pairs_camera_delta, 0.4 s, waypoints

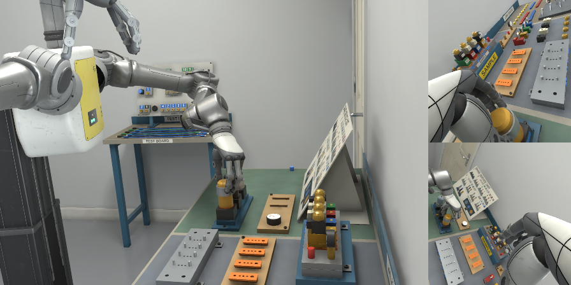R -214 -174 838, 8 97 24, 93 -16 33, 104, tips 9 -10 133, 25 112 135, 7 113 135, -11 113 131. L 30 120 1256, -5 98 17, -51 -17 84, 41, tips 14 -22 134, 26 -78 135, 6 -78 135, -11 -47 60. Base. Camera 535, -8 -97 -24

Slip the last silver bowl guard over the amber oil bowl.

R: position x=+0 y=+0 z=+0 thumb thumb_x=+0 thumb_y=+0 thumb_z=+0 index index_x=+0 index_y=+0 index_z=+0 ring ring_x=+0 ring_y=+0 ring_z=+0 | L: position x=+3 y=+33 z=+7 rotation rx=+0.0 ry=+0.0 rz=-0.1 grip=-15 thumb thumb_x=-1 thumb_y=-11 thumb_z=-2 index index_x=-1 index_y=+5 index_z=-1 middle middle_x=+1 middle_y=+5 middle_z=-2 ring ring_x=+0 ring_y=+1 ring_z=+0 | base forward=+0 left=+0 turn_left=+0.0
